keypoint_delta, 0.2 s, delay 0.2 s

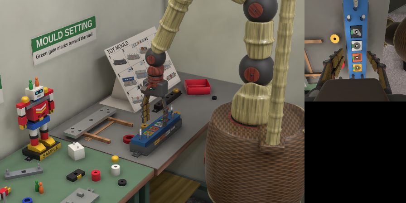R 15 930 1853, 0 100 1, 86 0 -50, 75. Base. Camera 1017, 0 42 91, 100 0 0

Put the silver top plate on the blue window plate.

R419487531496500503506500497 B500500500
